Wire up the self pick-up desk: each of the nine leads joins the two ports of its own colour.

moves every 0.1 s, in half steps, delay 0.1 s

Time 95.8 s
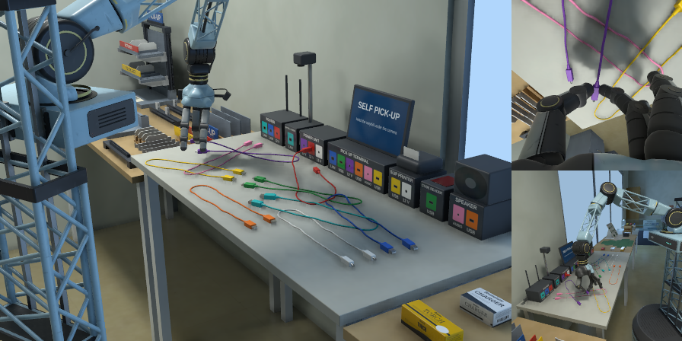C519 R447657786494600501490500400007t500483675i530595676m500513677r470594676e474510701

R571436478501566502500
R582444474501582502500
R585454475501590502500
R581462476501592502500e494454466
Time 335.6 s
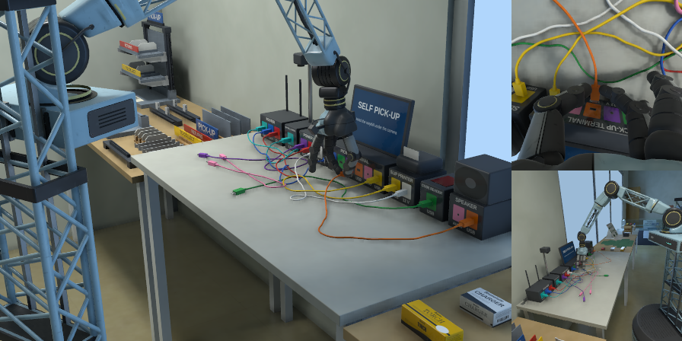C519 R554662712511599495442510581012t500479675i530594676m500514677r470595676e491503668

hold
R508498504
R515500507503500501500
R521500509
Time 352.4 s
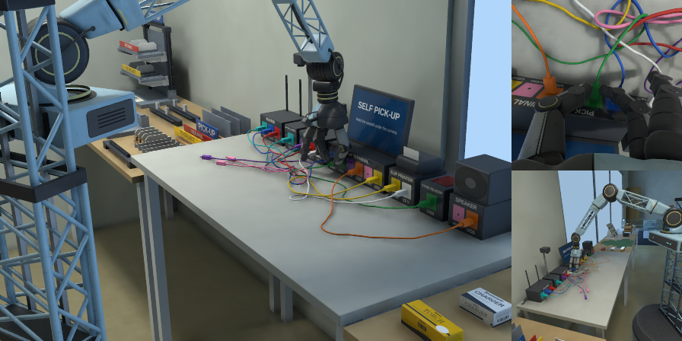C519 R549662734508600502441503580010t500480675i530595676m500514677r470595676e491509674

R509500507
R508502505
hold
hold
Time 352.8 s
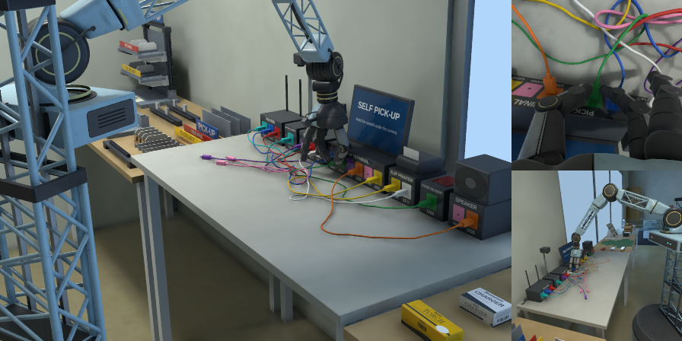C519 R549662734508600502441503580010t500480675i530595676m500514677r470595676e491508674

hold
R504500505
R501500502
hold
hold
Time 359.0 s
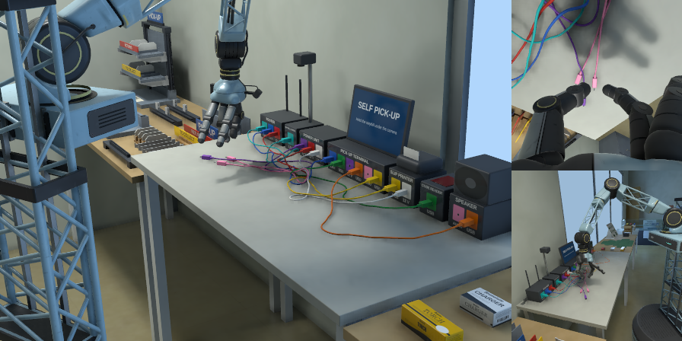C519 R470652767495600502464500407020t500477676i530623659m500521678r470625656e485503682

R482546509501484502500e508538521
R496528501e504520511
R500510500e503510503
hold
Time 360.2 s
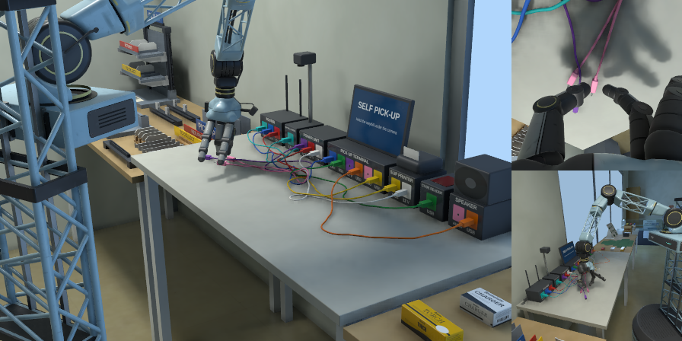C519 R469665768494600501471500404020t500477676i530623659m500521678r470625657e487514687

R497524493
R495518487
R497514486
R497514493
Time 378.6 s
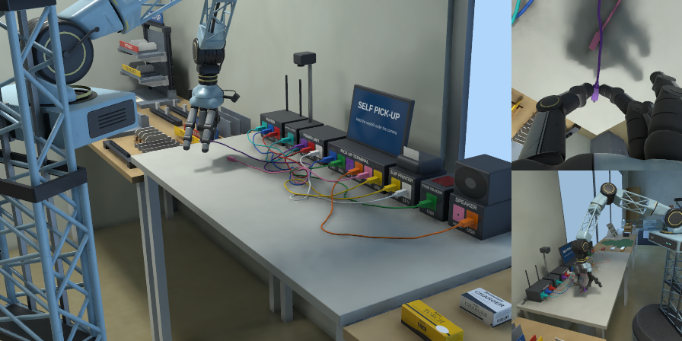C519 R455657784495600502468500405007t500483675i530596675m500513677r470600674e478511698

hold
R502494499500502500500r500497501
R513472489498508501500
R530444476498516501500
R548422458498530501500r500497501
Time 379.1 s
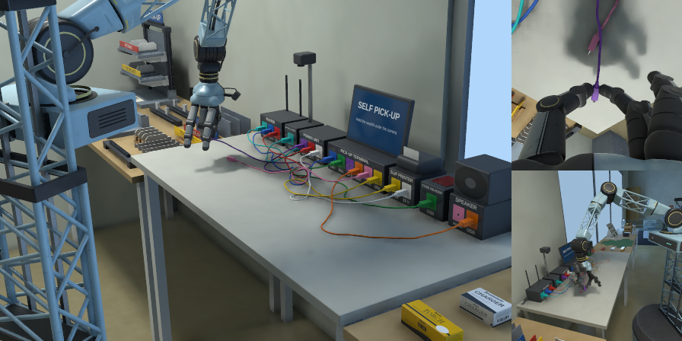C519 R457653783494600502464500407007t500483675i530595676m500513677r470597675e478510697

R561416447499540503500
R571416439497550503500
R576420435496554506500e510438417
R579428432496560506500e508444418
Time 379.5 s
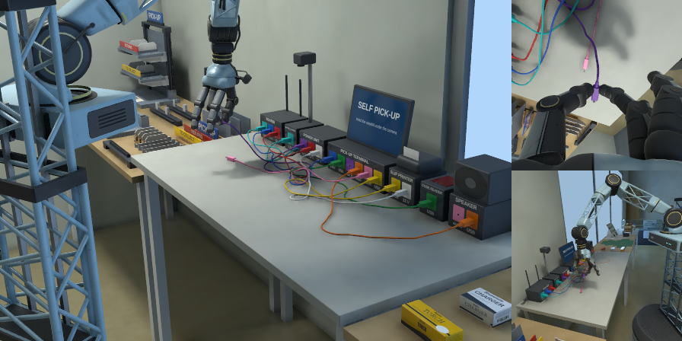C519 R471635770493600503435498424007t500483675i530595676m500513677r470595676e479492679

R582440429498564505500e506450419
R590454426498568505500
R593468423498570505500
R596484419498570507500
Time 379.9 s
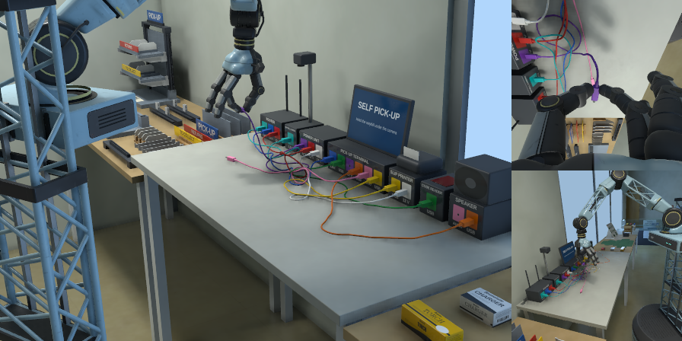C519 R489625755492599506408494462007t500483675i530595676m500513677r470595676e480483663

R595496417500572506500
R595510417500572506500
R594520420500572504500
R591536423501568504500
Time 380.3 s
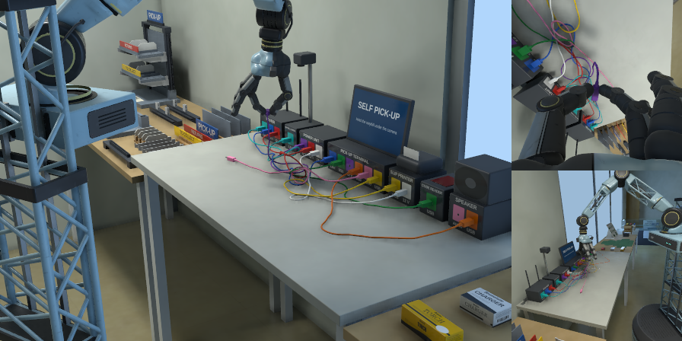C519 R508626739491599510401490512007t500483675i530595676m500513677r470595676e482480652

R587548425501566504500
R582562427503564503500
R579570432503562503500
R575578438503556501500
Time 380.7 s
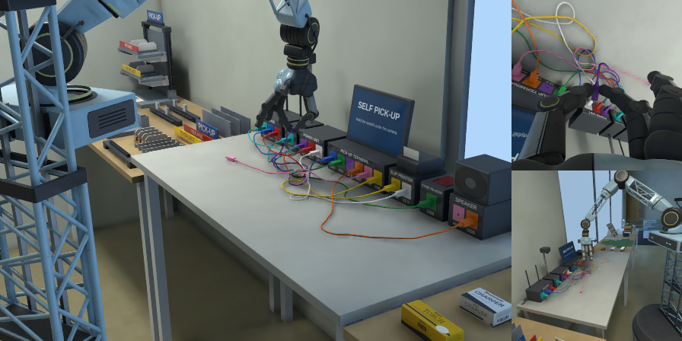C519 R525637724494599516417486555007t500483675i530595676m500513677r470595676e487485646

R571584446503550501500
R570586463502542499500
R567584479502534499500
R559572504502518499500
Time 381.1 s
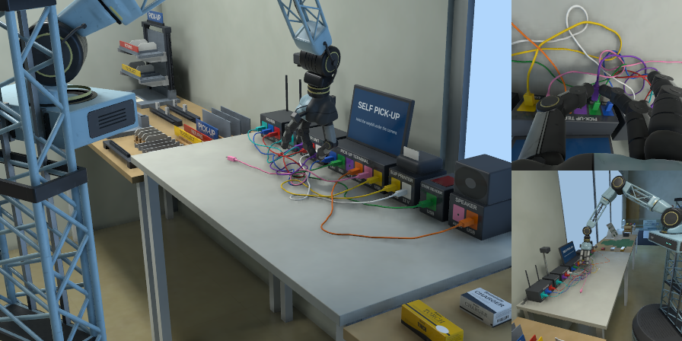C519 R539654716498598518438484577007t500483675i530595676m500513677r470595676e495497646

R550554520
R541530525501500497500
R532512522
R518502513
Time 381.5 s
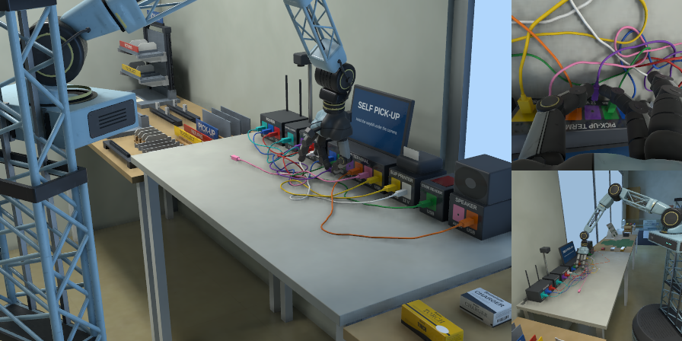C519 R548662719499598519441484579007t500483675i530595676m500513677r470595676e499507649

hold
hold
hold
hold
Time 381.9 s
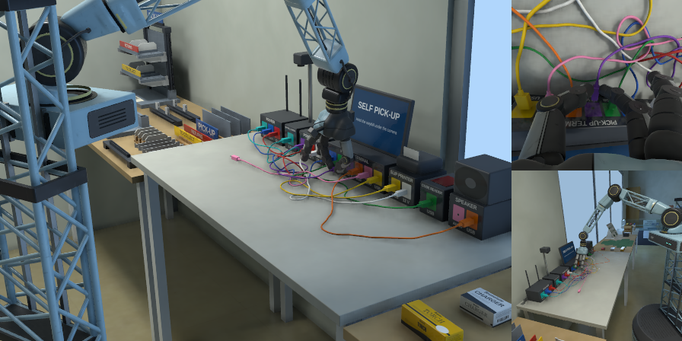C519 R549662720499598519440484579007t500483675i530595676m500513677r470595676e499507649

R506500504
R512500508
R514500510
R516500509
R514498508
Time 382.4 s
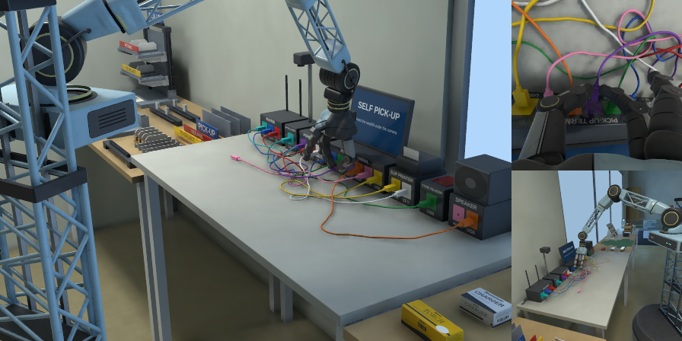C519 R551662721499598519440484579007t500483675i530595676m500513677r470595676e500509650

R511498507
R511500507
R511500507
hold
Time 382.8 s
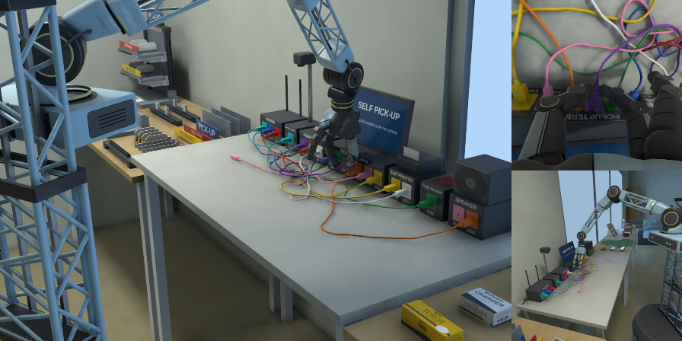C519 R554662723499598519440484579007t500483675i530595676m500513677r470595676e501511651

hold
hold
hold
R504500505t500523489i500501500m500465481r500501499
R505500507t500529485m500458474r500501500
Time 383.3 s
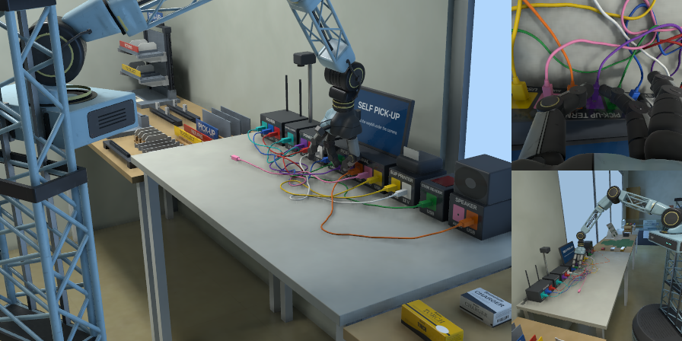C519 R554662723499598519440484579007t500483675i530595676m500513677r470595676e501511651

R507500508t500529484i500499500m500457472
R510500509t500529484i500499500r500500501
R512500510
R514500510
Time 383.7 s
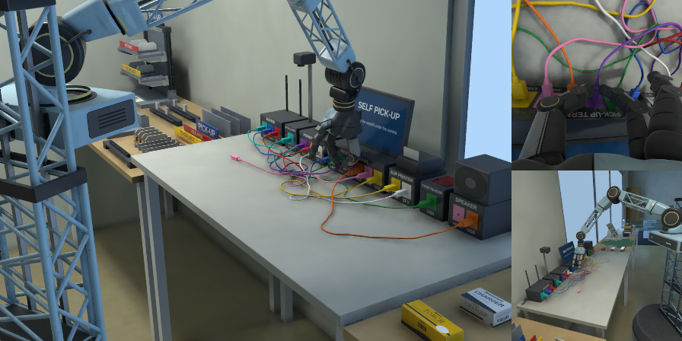C519 R555662723499598519441484579006t500484674i530595676m500513677r470596676e501512651

R515500511
R518500513
hold
hold
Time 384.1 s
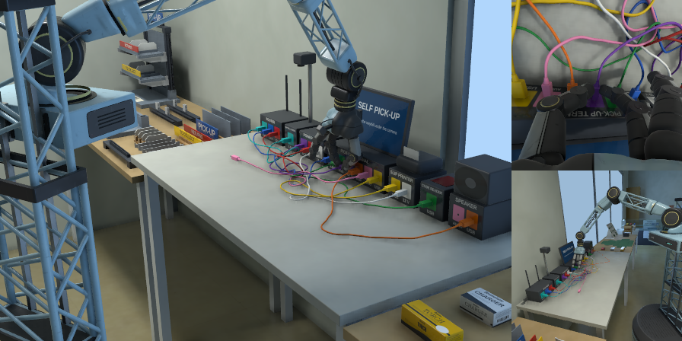C519 R555662724498598519441484579006t500484674i530595676m500513677r470595677e501513651

R509500507
R503498503
R498498501
R496498500
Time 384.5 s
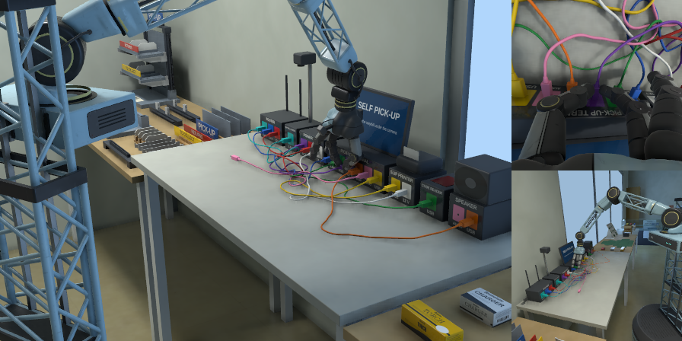C519 R555662724499598519441484579006t500484674i530595676m500513677r470595677e501512651

R494498500
hold
R496498500
hold
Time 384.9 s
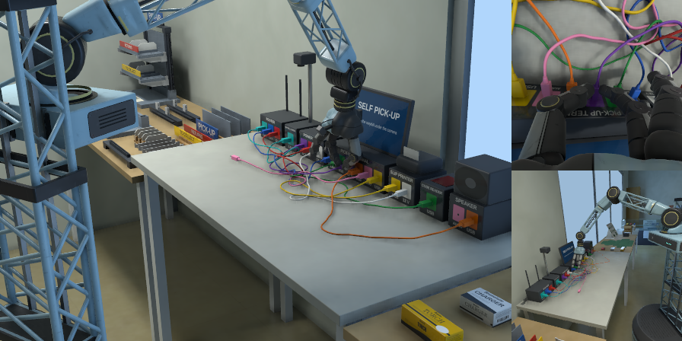C519 R555662724500598519441484579006t500484674i530595676m500513677r470595677e501512651

hold
R500498500500500500500
hold
hold
hold
R500500500
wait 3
Rt500520490m500467482r500500499
R497498499t500506498m500490496r500500499
R496498500t500499500m500500501r500501500
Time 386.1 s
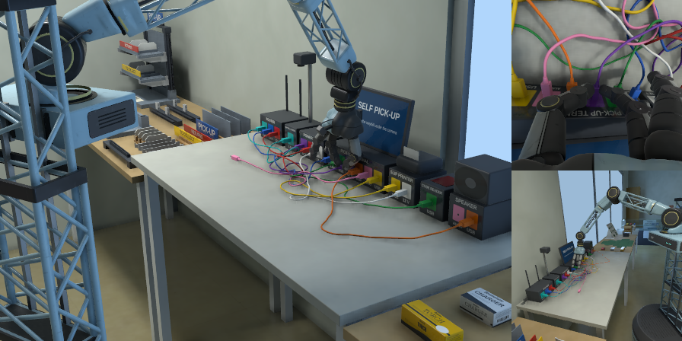C519 R555662724500598519441484579006t500484674i530595676m500513677r470595676e501512651

Rm500501500r500501500
Rt500500499
R497500499t500500499m500500499
Rt500498499m500502499
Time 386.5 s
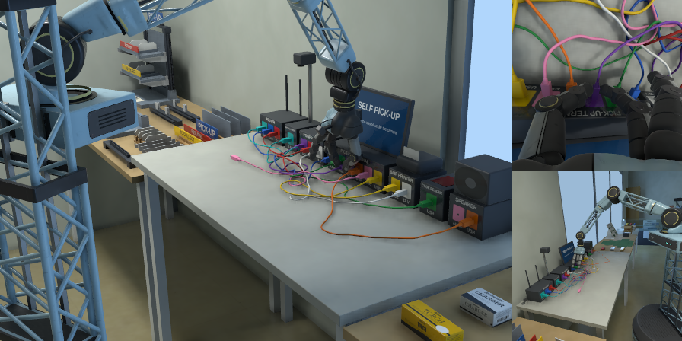C519 R555662724500598519441484579011t500481674i530595676m500516678r470596676e501511651

hold
Rt500498500
Rt500499500
R497494499
R489478493
R475456490500496500500t500499501i500508496m500502501r500508496
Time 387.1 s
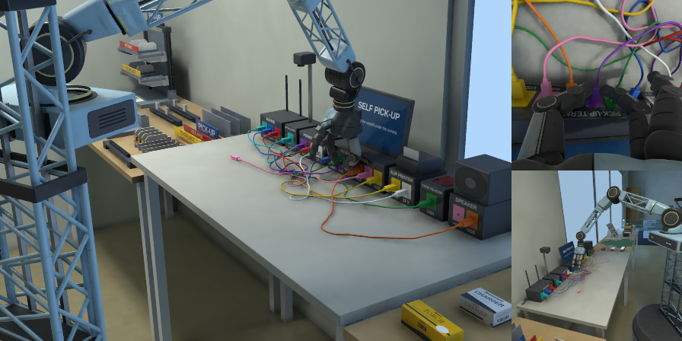C519 R554662724500598519441484579014t500480674i530595676m500517677r470596676e500510651

R455434493497484499500i500519490r500517490
R434428506496468500500t500498502i500520488m500503501r500517490
R415438536496452500500i500518488r500516489
R405456561495442498500i500513490r500514489
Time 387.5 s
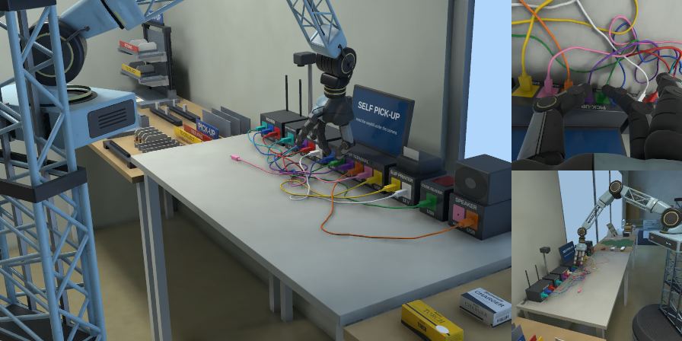C519 R546651723498598518432486572017t500479675i530610668m500519678r470609669e496500649

R400472582495434498500t500499500i500509493r500511491
R398480587494428496500i500505496
R399486585494422496500i500503498r500504497
R399490585496420495500
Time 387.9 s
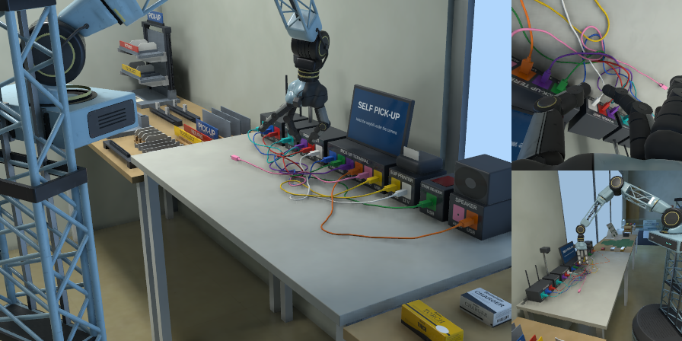C519 R524643739494599512405490530020t500477676i530624658m500520678r470623658e490495659

R397498585498420494500
R397502585498420494500
R397508585500422494500i500502498
R399514585500426494500
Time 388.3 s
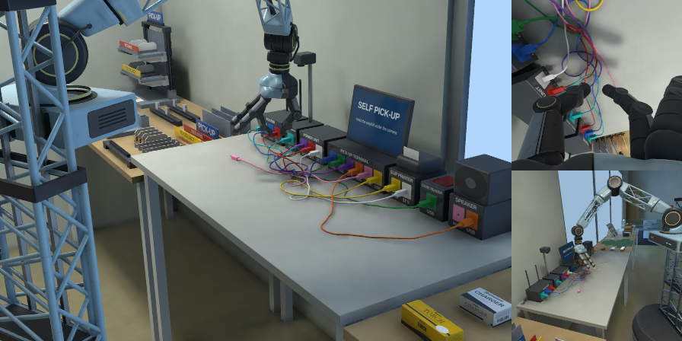C519 R504643757493600506404495474020t500477676i530623659m500520678r470625657e487498671

R400522582502432493500
R405528578502440495500
R418540567503452497500
R438548551503464497500
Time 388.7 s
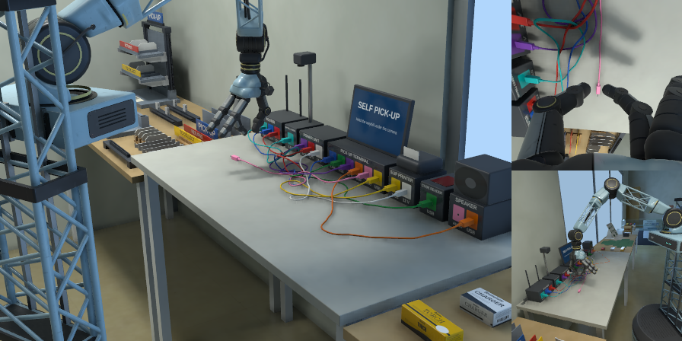C519 R484648773495600503426498433020t500477676i530623659m500520678r470625657e483504685

R464552530501478497500
R483546513502488499500
R494528502
hold
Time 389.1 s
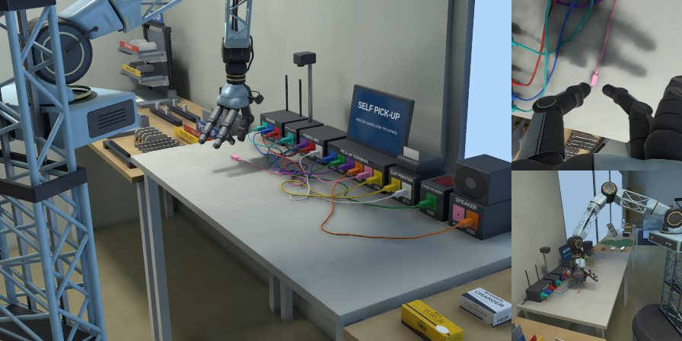C519 R477658779495600503436500423020t500477676i530623659m500520678r470625657e482511691

R500500500
hold
hold
R502510499500504500500
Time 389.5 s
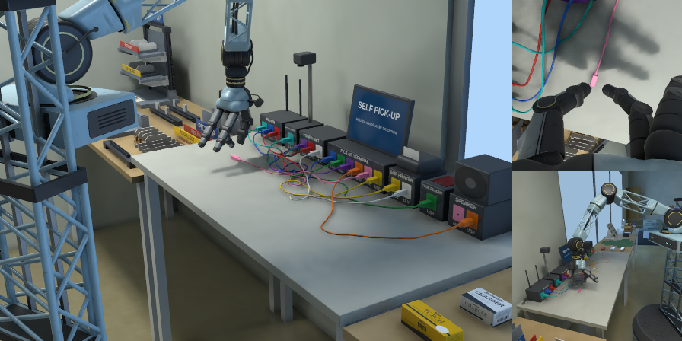C519 R477658779495600504436500423020t500477676i530623659m500520678r470625657e482511691

R503528501500508500500
R503544501500510500500e505530513
R503550503500510500500
R501544502
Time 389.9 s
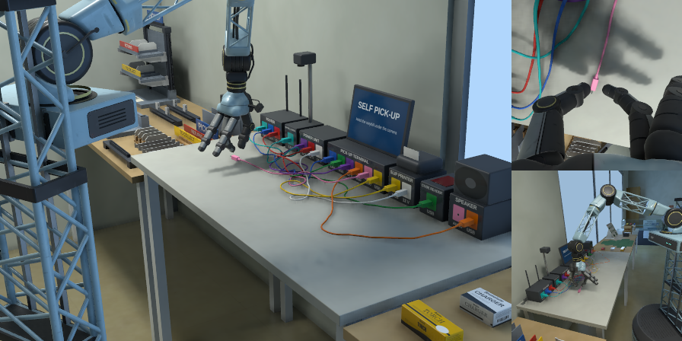C519 R478663779496600504433500426020t500477676i530623659m500520678r470625657e483514693

R498538501
R500524500
hold
hold
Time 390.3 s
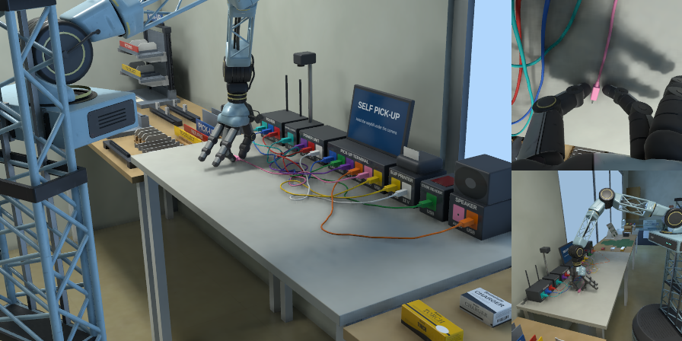C519 R478671779496600504431500427019t500478675i530623659m500520678r470625657e483519695

Rt500500501i500502498m500499500
Rt500503501m500496501
Rm500496500
Rt500504500m500495500
R499506498t500505500m500494500
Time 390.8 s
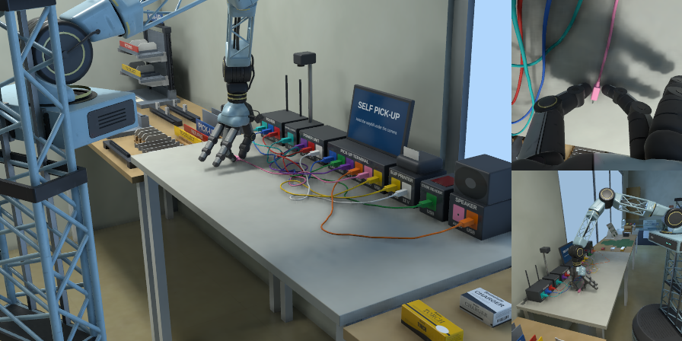C519 R478670779496600505431501427015t500479676i530622659m500518678r470625657e483519695

Rt500505500m500495500
Rt500505500m500495500
Rt500504498i500502498m500494497
Rt500510495i500499501m500484492r500496503
